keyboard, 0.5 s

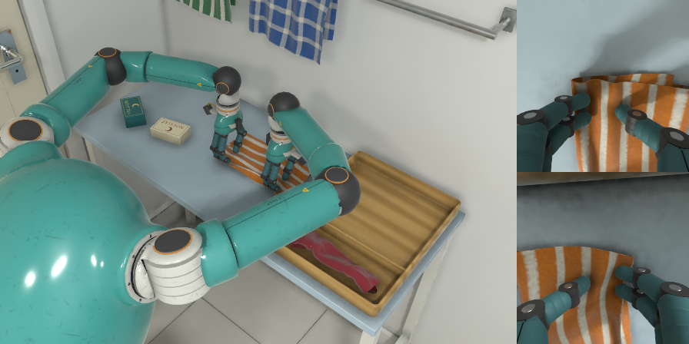R 64 947 988, -1 100 0, -66 0 -75, 27, tips 0 -23 145, 12 22 146, -12 21 146. L -70 947 1098, 1 100 1, 66 -1 76, 27, tips 0 23 146, 12 -22 147, -12 -21 147. Base. Camera 966, 1 68 73, 100 -1 0

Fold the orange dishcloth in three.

R> f4 x14 thumb 0 6 0 index 0 -6 0 middle 0 -7 0 L> f3 x17 thumb 0 -7 0 index 0 7 0 middle 0 8 0
